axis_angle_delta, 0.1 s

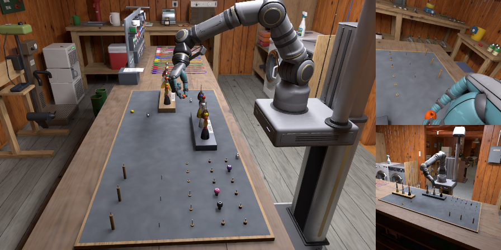R 502 102 186, -29 32 -90, 73 68 0, 4, tips 13 27 105, 13 51 106, 5 36 60. Base. Camera 535 999 535, -5 -88 -46, -100 5 0

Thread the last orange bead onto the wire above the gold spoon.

position: -4.3 2.8 1.5; rotation: -0.01 0.02 1.00 9.8; gripper: 0.0; thumb: 0.0 0.3 -0.1; index: 0.0 -0.3 -0.1; middle: 0.0 0.0 0.0
base: 0.0 0.0 0.0
